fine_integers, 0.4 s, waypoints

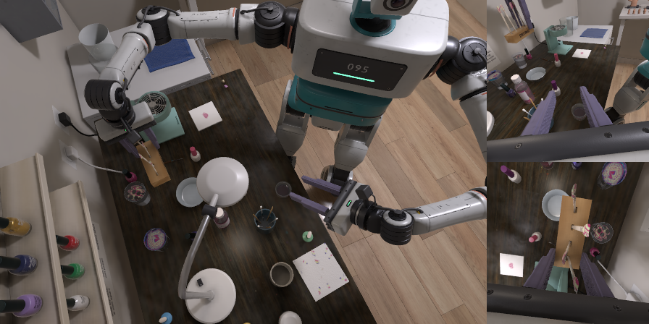R 415 -503 221, -1 0 -100, 69 -72 -1, 49. L 399 -51 191, -29 -81 -50, -94 34 0, 50. Base. Camera 694 -94 994, -37 -15 -91, -29 96 -4
41504,-50341,22128,-29091,-11693,141,4931,39903,-5084,19146,12526,-17866,7232,4988,0,0,0

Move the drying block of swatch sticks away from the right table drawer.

38627,-65345,16376,-29444,-10966,84,4450,39901,-5062,19168,12521,-17869,7231,4988,-1,-4,0
